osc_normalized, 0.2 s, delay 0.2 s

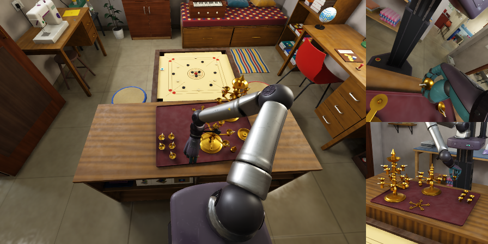R 359 52 877, -7 2 -100, -92 38 7, 12, tips 15 35 123, 23 63 125, 6 62 124, -10 42 56, -22 42 51. Base. Head -6 54. Camera 15 146 1711, 58 -6 -81, -10 -100 0

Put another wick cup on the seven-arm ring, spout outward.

[-0.002, -0.075, 0.053, 0.008, -0.005, -0.388, 1.00, 0.000, 0.000, 0.000, 0.000, 0.000, 0.000, 0.000, 0.000, 0.000, 0.000, 0.000, 0.000, 0.000, 0.000, 0.000, 0.000, 0.000, 0.000, 0.000, 0.000]
